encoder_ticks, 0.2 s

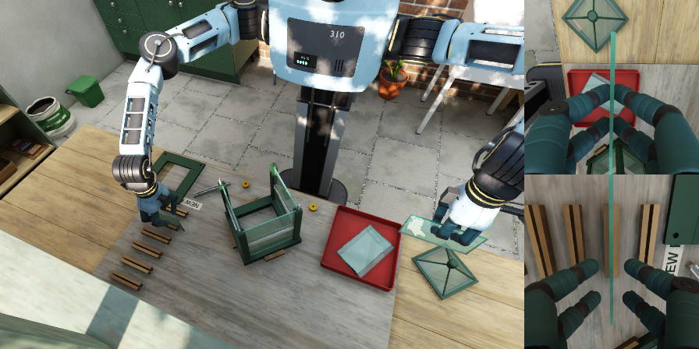R joints 92 37 -119 59 -74 68 20, 586 -318 86, 0 0 -100, -100 4 0, 23, tips 19 -19 131, 19 20 131, -19 19 131, -19 -19 131. L joints 126 63 -125 94 -75 86 24, 487 361 260, 0 0 -100, 100 -4 0, 0, tips 19 6 131, 19 -6 131, -19 -6 130, -19 6 130. Torso joints 773. Camera 846 125 810, -54 -25 -80, -35 93 -5
3094,2467,699,2715,1210,2817,2278,23,19,-19,131,19,20,131,-19,19,131,-19,-19,131,3481,2765,623,3122,1197,3029,2318,0,19,6,131,19,-6,131,-19,-6,130,-19,6,130,773

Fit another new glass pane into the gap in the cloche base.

3091,2467,699,2713,1210,2814,2277,23,19,-19,131,19,20,131,-19,19,131,-19,-19,131,3482,2765,623,3122,1197,3030,2318,0,19,-16,119,19,31,100,-19,27,106,-19,-28,103,773
